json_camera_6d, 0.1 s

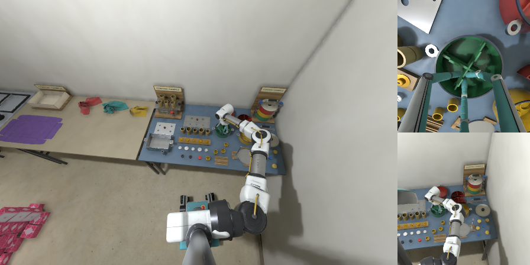R 227 -7 1244, 4 56 83, 100 5 -8, 10, tips 0 -13 199, 8 7 199, -9 7 199. Base. Head -4 59. Camera 1102, 0 -51 -86
{"arm": {"position": [0.227, -0.007, 1.244], "rotation": [0.083, -0.828, 0.555, 0.996, 0.046, -0.080], "gripper": 0.010, "thumb": [0.000, -0.013, 0.199], "index": [0.008, 0.007, 0.199], "middle": [-0.009, 0.007, 0.199]}, "base": [0.000, 0.000, 0.000], "head": [-0.070, 1.029]}

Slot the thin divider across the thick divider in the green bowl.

{"arm": {"position": [0.228, -0.009, 1.242], "rotation": [0.083, -0.828, 0.555, 0.996, 0.047, -0.080], "gripper": 0.016, "thumb": [0.000, -0.014, 0.200], "index": [0.013, 0.008, 0.200], "middle": [-0.011, 0.008, 0.199]}, "base": [0.000, 0.000, 0.000], "head": [-0.070, 1.029]}
